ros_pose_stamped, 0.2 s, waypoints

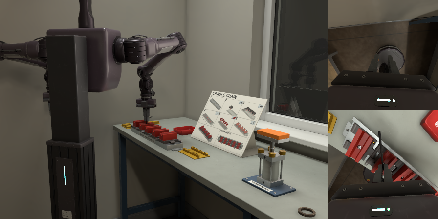R 476 -127 98, 0 -1 -100, -2 -100 0, 4. L 285 369 141, 0 0 -100, 57 -82 0, 26. Base. Camera -1213 -740 471, 94 28 -17, 29 -96 0
right_pose: {position: {x: 0.4763, y: -0.1275, z: 0.0982}, orientation: {x: 1.000, y: -0.011, z: 0.002, w: 0.002}}
right_gripper: {position: 0.0043}
left_pose: {position: {x: 0.2846, y: 0.3692, z: 0.1410}, orientation: {x: -0.954, y: -0.299, z: 0.002, w: 0.002}}
left_gripper: {position: 0.0256}
base: {forward: 0.0000, left: 0.0000, turn_left: 0.000}

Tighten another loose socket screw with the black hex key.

right_pose: {position: {x: 0.4756, y: -0.1265, z: 0.0984}, orientation: {x: 0.976, y: 0.217, z: 0.002, w: 0.003}}
right_gripper: {position: 0.0004}
left_pose: {position: {x: 0.2846, y: 0.3695, z: 0.1407}, orientation: {x: -0.954, y: -0.299, z: 0.002, w: 0.002}}
base: {forward: -0.0002, left: -0.0001, turn_left: 0.000}
